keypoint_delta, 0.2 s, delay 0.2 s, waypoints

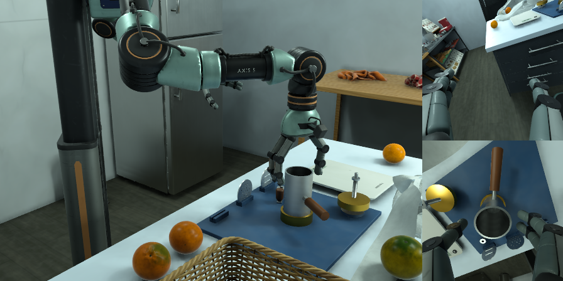R 186 389 906, 1 100 0, -91 1 -41, 87, tips 0 -53 145, 12 51 146, -12 50 146. L 57 396 1670, 76 44 -48, -64 36 -68, 126, tips 0 75 145, 12 -74 147, -12 -74 147. Base. Camera 510, 0 33 95, 100 1 0

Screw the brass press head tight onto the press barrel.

R534455504462499540536499463t500503500i500500500m500500500 L500500500 B500500500
